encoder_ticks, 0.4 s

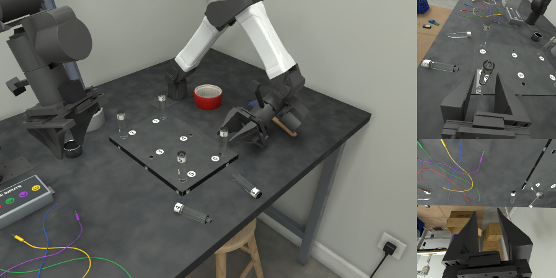R joints 20 2 82 76 91 2, 348 -195 210, 33 10 -94, -30 95 0, 44. L joints -9 37 102 68 30 60, 390 181 70, -9 -89 -44, -99 10 0, 44. Camera 865 -375 597, -56 58 -60, 71 71 2
2277,2065,2984,2915,3083,2076,44,1951,2464,3210,2821,2387,2731,44

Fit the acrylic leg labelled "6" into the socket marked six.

2277,2065,2984,2915,3083,2076,44,1873,2479,3067,2957,2426,2601,44
